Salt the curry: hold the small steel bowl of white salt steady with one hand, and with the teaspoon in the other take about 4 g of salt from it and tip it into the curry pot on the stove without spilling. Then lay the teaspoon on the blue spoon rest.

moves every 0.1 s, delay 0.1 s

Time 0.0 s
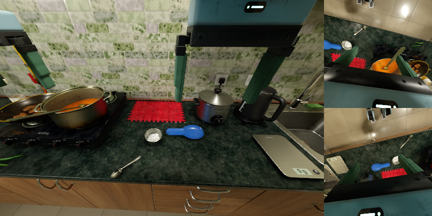C535 R527526292500600500400500505110e596496271 L424526308500600500400500504110e384492245

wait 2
L500500503502500500500
L501499506504500500500
L502498510507499500500
L504498514510499500500
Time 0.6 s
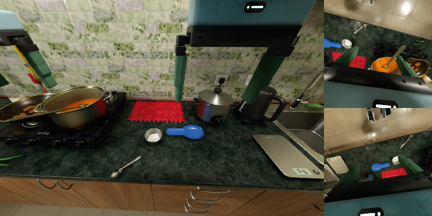C535 R527526292500600500400500505110e596496271 L424526310500600504400500503110e384492245

L505496518513499500500
L506493521516500500500
L507490525518500500500
L509486527521500499500
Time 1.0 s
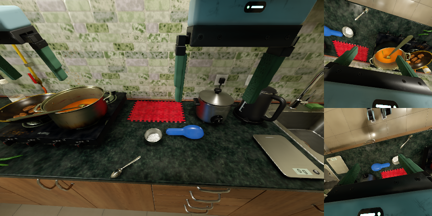C535 R527526292500600500400500505110e596496271 L426524318499597524400499502110e384491244

L512481529524502498500e496502497
L515475529526503498500e496503498
L518470529527505498500
L522464527529507497500
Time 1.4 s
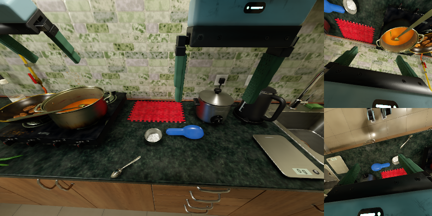C535 R527526292500600500400500505110e596496272 L432515331502582557400500505110e383491243

L527457522531509496500
L531451516532511496500
L534448509532514497500
L536446504532516499500
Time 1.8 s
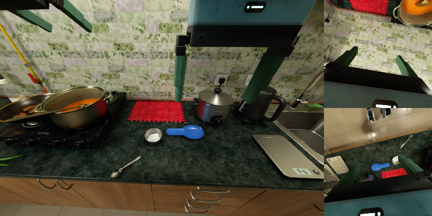C535 R527526292500600500400500505110e596496272 L443496340516549586402499519110e383491241

L534448499531518502500
L532452496531519506500e498502497
L527459496532518510500e499501498
L523468497532517516500e499501500
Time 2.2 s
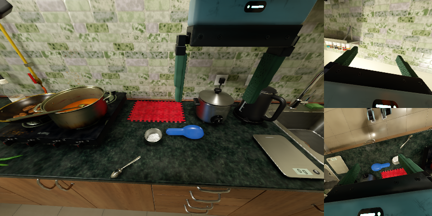C535 R527526292500600500400500505110e596496271 L458474339538509592410479539110e382492239

L519478497530515520500e499501503
L517489497528514523500e500501504
L517497496526514525500e500502504
L516506494524514526500
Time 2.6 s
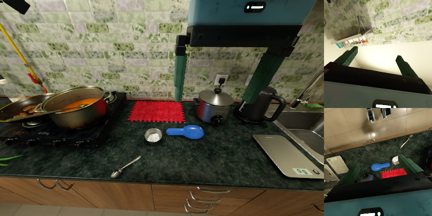C535 R527526292500600500400500505110e596496271 L466466338559487580433437539110e382492240

L514514492522513525500e500502504
L513520491520513526500e499502505
L510528492517513526500e499502505
L507531492515513525500
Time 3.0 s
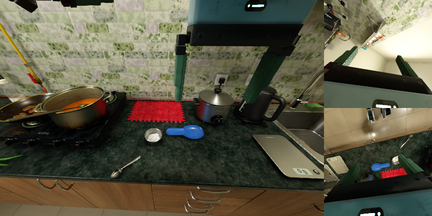C535 R527526292500600500400500505110e596496272 L472473335577491563471407523110e382492241

L504534492513512524500
L502534492511511523500
L499533493509510521500e501500502
L496532495507509519500e500502503
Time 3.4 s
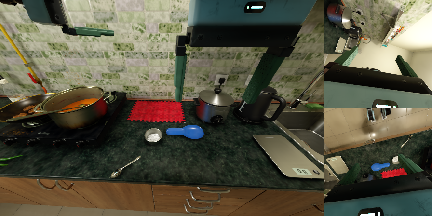C535 R527526292500600500400500505110e596496272 L474487331587511549508401507110e382492242

L494530496505508517500e500501503
L494525496504507514500
L494520496503506512500
L495517498502504509500
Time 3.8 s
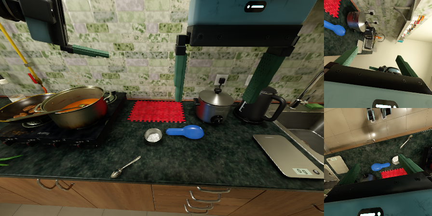C535 R527526292500600500400500505110e596496271 L472499330587528540532405497110e382493243

L496511498501503506500
L498507499500502504500
L499502500
hold
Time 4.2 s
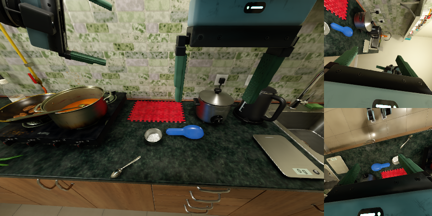C535 R527526292500600500400500505110e596496271 L470504329586535537540408494110e383492243

hold
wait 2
L498499499501500500500
L496499498
L494498496502500500500
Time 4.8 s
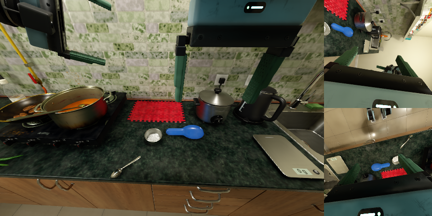C535 R527526292500600500400500505110e596496271 L470503329586535538540408494110e383492243

L491498495503501501500
L489497493503501501500
L486497492503501502500
L484497490504502502500e493503486
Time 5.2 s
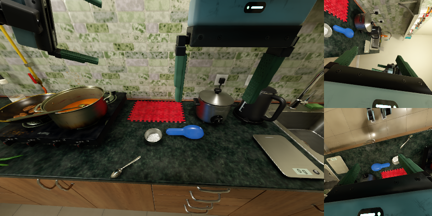C535 R527526292500600500400500505110e596496271 L465502326586535538541410489110e379494239

L483497488505502502500e492504484
L481497486505502502500e491506483
L480497485506503502500e490508483
L479498484506504502500e488511482
